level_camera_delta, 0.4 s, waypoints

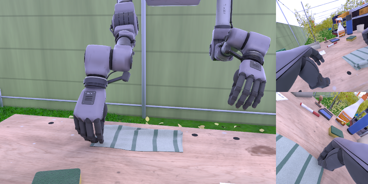R -110 334 666, 4 98 17, -19 17 -97, 0, tips 14 45 123, 21 52 125, 5 50 125, -11 51 122, -29 52 109. L 278 252 733, -39 90 -18, 15 25 96, 50, tips 15 -14 124, 23 -80 125, 5 -79 125, -14 -80 122, -35 -79 110. Base. Camera 359, 0 29 96, 100 1 0

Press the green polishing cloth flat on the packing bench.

R500512499502500500500t501500499i500498499m500499500r500501500l500500500 L500500500500500500501t500500500i500500500m500499500r500500500l500500500 B500500500
